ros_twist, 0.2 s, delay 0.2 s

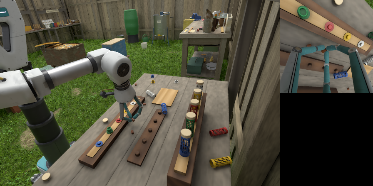R 574 98 848, -7 24 -97, 5 97 24, 7, tips 0 -11 199, 6 3 198, -9 7 199. Base. Camera 884 -369 1303, -41 76 -51, 90 43 -9

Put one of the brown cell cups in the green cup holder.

twist: {linear: {x: -0.069, y: -0.097, z: 0.021}, angular: {x: 0.85, y: 0.77, z: -0.62}}
gripper: {position: 0.000}
thumb: {thumb_x: 0.000, thumb_y: 0.000, thumb_z: 0.000}
index: {index_x: 0.000, index_y: 0.000, index_z: 0.000}
middle: {middle_x: 0.000, middle_y: 0.000, middle_z: 0.000}
cmd_vel: {linear: {x: 0.000, y: 0.000}, angular: {z: 0.00}}
